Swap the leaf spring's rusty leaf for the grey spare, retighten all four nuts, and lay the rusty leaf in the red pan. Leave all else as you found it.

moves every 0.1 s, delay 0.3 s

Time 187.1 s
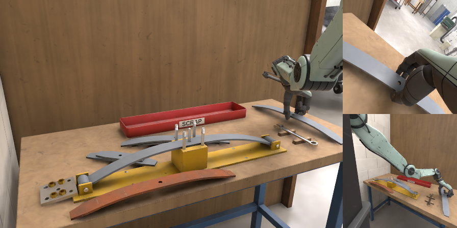C521 R637620565500600500588500547043t519525649i531588650m508588650r486548579e604550462

Rt503529492m500484495r500500497
Ri499485497r500500497
Rr500501497
hold
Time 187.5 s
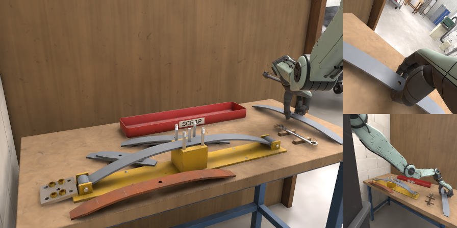C521 R637620565500600500588500547039t519527648i530586649m508586649r486548575e604550462

Rr500501497
hold
Rt502529492r500501497
hold
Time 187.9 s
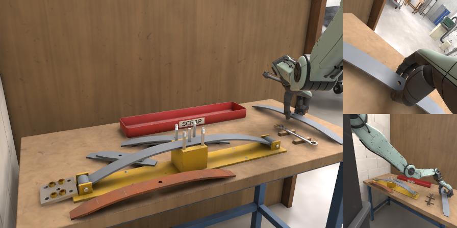C521 R637620565500600500588500547039t520527648i531585650m509585649r486549571e604550462

hold
Rr500502499
hold
hold
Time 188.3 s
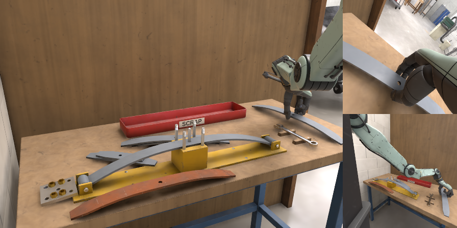C521 R637620565500600500588500547039t520527648i531585650m509585649r486551568e604550462

R500497499
R500494500
R500491500
R500488500
R500482500
R500479500
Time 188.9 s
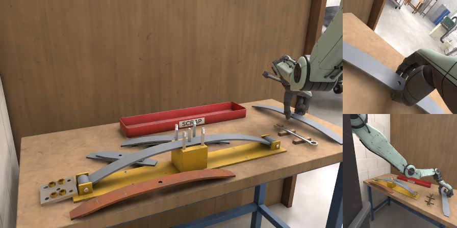C521 R637620564500600500588500547039t520527648i531585650m509585650r486552567e604551461

R500478500
R500482500
hold
R500494499
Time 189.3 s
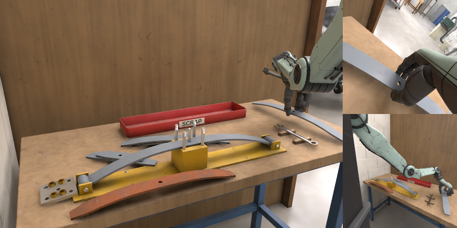C521 R637614565500600500588500547039t519527649i531585650m509585650r486552567e604551460

hold
hold
hold
hold
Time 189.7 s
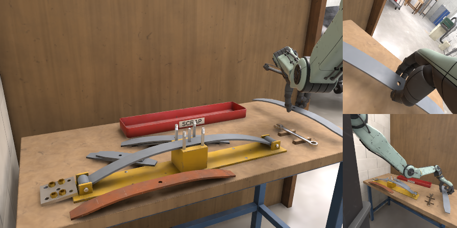C521 R637612565500600500588500547039t519527649i531585650m509585650r486552567e604551460

R500495499
hold
R500495499
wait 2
R495491495500498500500
R488487490500496500500
R480483484499493500500
R473479479499491499500
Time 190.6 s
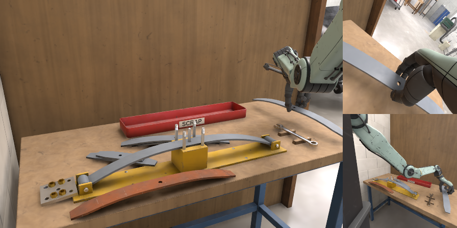C521 R637611564500600500588500547039t519527649i531585650m509585650r486552567e604553459

R468477475499489499500
R465478472498488499500
R463480471498487499500
R462482471498487500500
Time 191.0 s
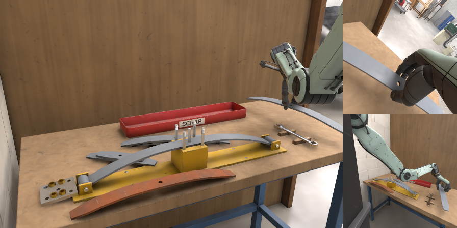C521 R627605557501600499582499557039t519527649i531585650m509585650r486552567e599562450

R462484471498487500500
R462485471498487499500
R462486470498486499500
R462486470499486499500
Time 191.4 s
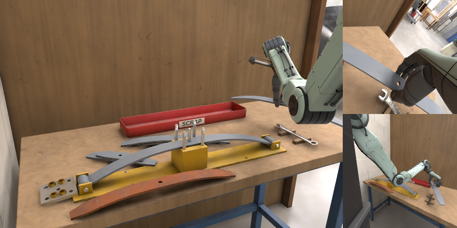C521 R611598544503600498570500572039t519527649i531585650m509585650r486552567e594570438

R462485470499487499500
R461485470498487499500
R461485470498487499500
R462486470498487499500
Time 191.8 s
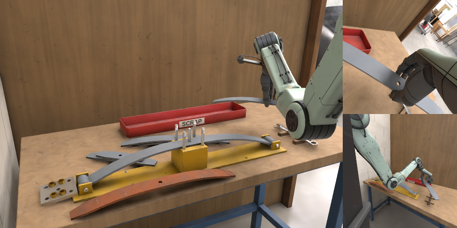C521 R595593531506600498553499585039t519527649i531585650m509585650r486552567e590576428

R462486470499487499500
R462485471499487499500
R461485470499486499500
R461485470499486499500
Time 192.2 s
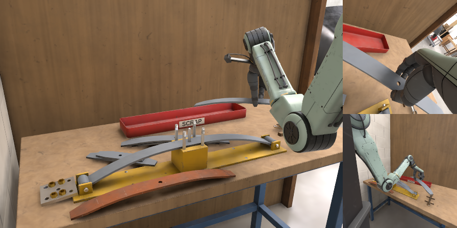C521 R578588518509600497536499593039t519527649i531585650m509585650r486552567e586579420

R462486470499487499500
R462486471499487499500
R462486471499487499500
R462486470499487499500
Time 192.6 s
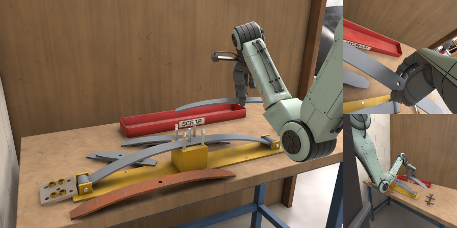C521 R561583505512599499515499599039t519527649i531585650m509585650r486552567e582580414

R462487470499487499500
R461488469499486499500
R461490469499486499500
R461493470500486498500
